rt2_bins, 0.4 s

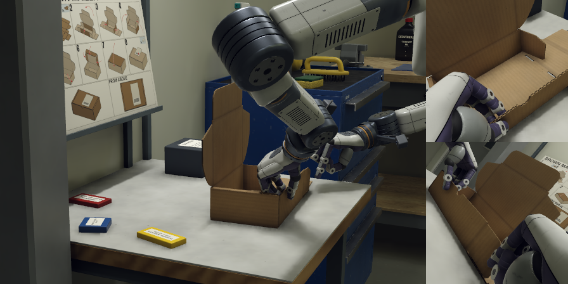R 361 -166 45, 41 44 -80, 51 62 60, 0, tips 21 44 80, 18 48 125, 6 43 74, -10 40 66, -22 39 60. L 369 56 55, -9 -39 -92, -99 17 3, 0, tips 16 -40 124, 22 -54 125, 4 -50 125, -12 -47 121, -26 -50 109. Base. Camera -64 1410 477, 40 -89 -22, -91 -41 1

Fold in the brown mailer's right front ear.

0 163 142 128 126 128 171 255 128 128 128 128 128 128 128 128 128 128 128 128 128 128 128 128 128 128 128 128 128 255 128 128 128 128 128 128 128 128 128 128 128 128 128 128 128 128 128 128
